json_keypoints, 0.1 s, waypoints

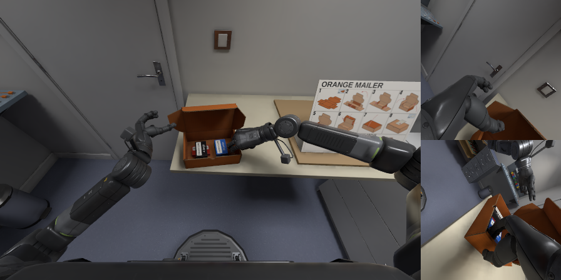R 449 -116 936, 36 15 -92, -16 98 10, 29, tips 15 25 124, 23 69 126, 6 69 125, -10 40 66, -21 39 60. L 475 173 1076, 79 -58 -19, -59 -81 -2, 78, tips 15 0 125, 23 -93 125, 6 -93 125, -10 -40 66, -21 -39 60. Base. Camera 72 0 1445, 64 0 -77, 0 -100 0
{"right": {"points": [406.4, -133.9, 1046.8, 453.1, -140.6, 933.7, 445.4, -92.2, 938.4], "thumb": [15.0, 24.7, 124.1], "index": [23.4, 68.7, 125.7], "middle": [6.4, 69.1, 125.4], "ring": [-9.6, 40.2, 66.1], "little": [-21.2, 39.2, 59.8]}, "left": {"points": [380.2, 242.2, 1098.7, 446.3, 133.1, 1075.1, 504.5, 212.3, 1076.8], "thumb": [15.1, 0.1, 124.6], "index": [23.4, -93.3, 125.3], "middle": [6.2, -93.1, 125.2], "ring": [-9.8, -40.4, 66.0], "little": [-21.1, -39.4, 59.8]}, "base": [0.0, 0.0, 0.000]}

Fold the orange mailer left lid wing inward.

{"right": {"points": [406.0, -134.1, 1047.4, 452.7, -140.6, 934.4, 445.1, -92.8, 939.0], "thumb": [14.8, 24.7, 124.8], "index": [23.3, 68.6, 125.7], "middle": [6.4, 69.3, 125.4], "ring": [-9.7, 40.2, 66.2], "little": [-20.9, 38.9, 60.4]}, "left": {"points": [368.8, 226.5, 1076.9, 442.5, 120.9, 1062.0, 495.7, 203.6, 1063.3], "thumb": [15.3, 0.3, 124.5], "index": [23.4, -93.5, 125.3], "middle": [6.1, -93.3, 125.2], "ring": [-9.9, -40.1, 65.6], "little": [-21.7, -39.5, 59.3]}, "base": [-0.4, 0.6, 0.001]}
